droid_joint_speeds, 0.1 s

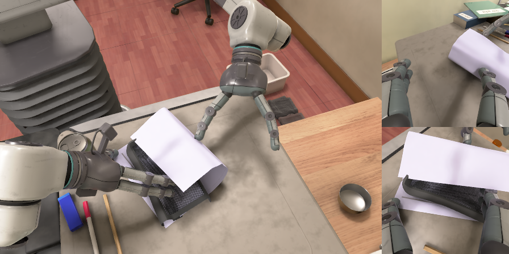R joints 79 26 -86 80 -76 51 -164, 558 92 57, -5 66 -75, 92 33 23, 126, tips 0 -93 134, 12 74 147, -12 74 146. L joints 11 48 -3 102 -95 48 -140, 613 276 92, 62 -57 -53, -71 -69 -9, 126, tips 0 75 145, 12 -74 147, -12 -74 147. Torso joints 185. Camera 876 51 571, -55 27 -79, 51 86 -7

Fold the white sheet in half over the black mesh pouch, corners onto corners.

[0.00, 0.01, 0.00, 0.01, 0.00, 0.00, 0.01, 0.00, 0.000, -0.005, -0.016, 0.000, 0.000, 0.000, 0.000, 0.000, 0.000, 0.00, 0.00, 0.00, 0.01, 0.00, 0.00, 0.01, 0.00, 0.000, 0.000, 0.000, 0.000, 0.000, 0.000, 0.000, 0.000, 0.000, 0.000]
